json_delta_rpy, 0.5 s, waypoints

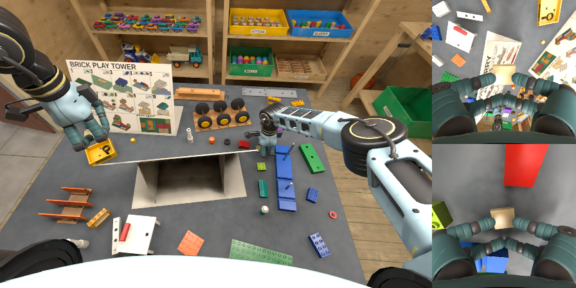R 559 -174 797, 0 -9 -100, 100 8 0, 22, tips 19 -19 108, 19 19 108, -19 7 108, -19 -6 108. L 360 291 1132, 8 -6 -100, 89 46 4, 20, tips 19 18 109, 19 -19 108, -19 -6 108, -19 6 108. Base. Head 4 56. Camera 124 7 1467, 56 4 -83, 7 -100 0

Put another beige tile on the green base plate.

{"right": {"position": {"x": -0.4, "y": -0.7, "z": 16.0}, "rotation": {"roll": 0.0, "pitch": -0.1, "yaw": -0.5}, "grip": 0.15, "thumb": {"thumb_x": 0.0, "thumb_y": 1.5, "thumb_z": -0.5}, "index": {"index_x": 0.0, "index_y": -3.1, "index_z": -0.9}, "middle": {"middle_x": 0.0, "middle_y": -2.5, "middle_z": -1.4}, "ring": {"ring_x": 0.0, "ring_y": 2.5, "ring_z": -1.4}}, "left": {"position": {"x": 0.2, "y": 0.0, "z": -0.1}, "grip": 0.05, "thumb": {"thumb_x": 0.0, "thumb_y": -2.6, "thumb_z": -1.6}, "index": {"index_x": 0.0, "index_y": 3.4, "index_z": -1.5}, "middle": {"middle_x": 0.0, "middle_y": 2.1, "middle_z": -1.7}, "ring": {"ring_x": 0.0, "ring_y": -2.0, "ring_z": -1.9}}, "base": {"forward": 0.3, "left": 0.0, "turn_left": 0.0}}
